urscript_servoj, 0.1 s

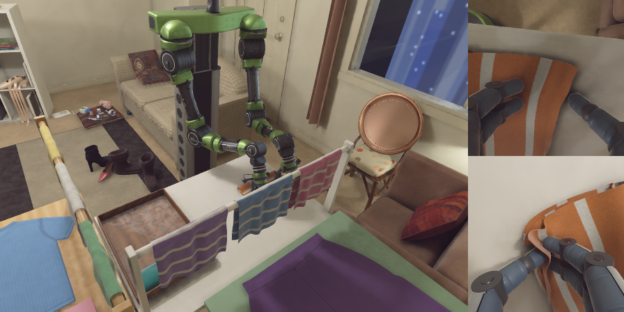R joints -16 15 93 -18 -77 -147, 583 -81 23, -8 3 -100, -95 29 8, 0, tips 0 -8 146, 12 5 147, -12 5 147. L joints -18 18 88 -12 -73 -162, 599 87 19, -9 0 -100, 100 1 -9, 48, tips 0 33 145, 12 -32 147, -12 -32 147. Torso joints 551. Base. Camera 1311 -816 1004, -63 50 -59, 60 80 5
servoj([-0.2877, 0.2596, 1.6186, -0.3096, -1.3478, -2.5688]) # right
rq_move(255) # right
set_thumb([0.000, -0.008, 0.146]) # right
set_index([0.012, 0.005, 0.147]) # right
set_middle([-0.012, 0.005, 0.147]) # right
servoj([-0.3187, 0.3164, 1.5362, -0.2077, -1.2798, -2.8225]) # left
rq_move(157) # left
set_thumb([0.000, 0.033, 0.145]) # left
set_index([0.012, -0.032, 0.147]) # left
set_middle([-0.012, -0.032, 0.147]) # left
set_torso([0.551])
set_base([0.000, 0.000, 0.0000])

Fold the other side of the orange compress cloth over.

set_thumb([0.000, 0.007, 0.138]) # right
set_index([0.012, -0.007, 0.142]) # right
set_middle([-0.012, -0.007, 0.141]) # right
servoj([-0.3180, 0.3207, 1.5242, -0.2036, -1.2919, -2.8247]) # left
rq_move(175) # left
set_thumb([0.000, 0.027, 0.144]) # left
set_index([0.012, -0.027, 0.146]) # left
set_middle([-0.012, -0.026, 0.146]) # left
